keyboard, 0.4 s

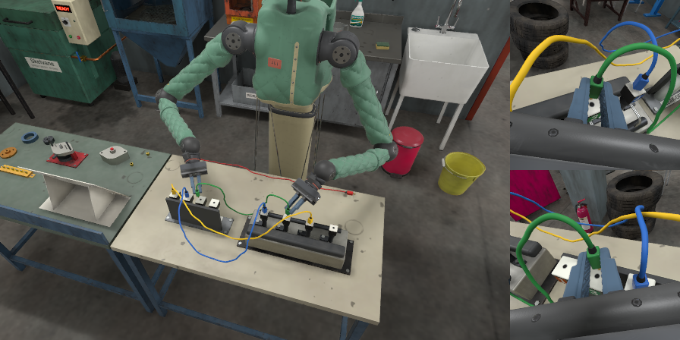R -268 1077 921, 19 41 -89, -98 0 -21, 15. L 115 1064 806, -69 42 -59, -64 1 76, 15. Base. Camera 2147, -2 72 69, 100 2 0

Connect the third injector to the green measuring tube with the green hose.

R> d6 f14 w2 x15 L> a2 f12 w3 x15
